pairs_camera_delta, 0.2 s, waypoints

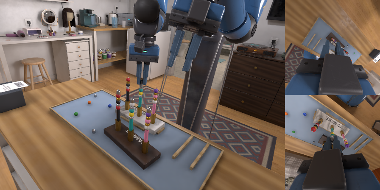R -3 -52 608, -7 89 45, 100 6 4, 11. L 77 -66 365, -29 94 18, -95 -31 7, 23. Base. Camera 404, 7 -89 -45

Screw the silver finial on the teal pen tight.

R: position x=+0 y=+0 z=+0 rotation rx=+0.0 ry=-0.2 rz=-0.1 grip=-3 | L: position x=+0 y=+0 z=+0 rotation rx=+0.0 ry=+0.2 rz=-0.1 | base forward=+0 left=+0 turn_left=+0.0
